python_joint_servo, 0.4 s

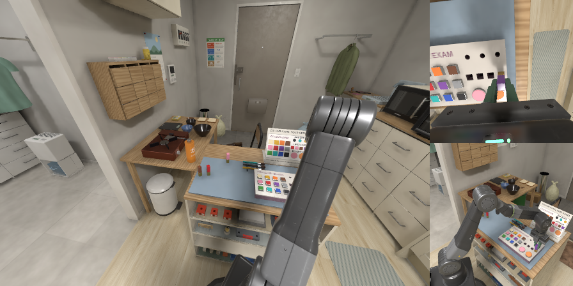R joints -2 41 72 0 67 -23, 618 -51 103, 0 -1 -100, 42 -91 1, 17. Torso joints 335. Base. Camera -95 52 639, 69 50 -52, 58 -81 0
arm.servo_j([-0.029, 0.712, 1.259, -0.009, 1.173, -0.396])
arm.gripper.move(0.017)
torso.move(0.335)
base.move(0.000, 0.000, 0.000)

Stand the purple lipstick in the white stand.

arm.servo_j([-0.029, 0.734, 1.274, -0.008, 1.138, -0.396])
arm.gripper.move(0.032)
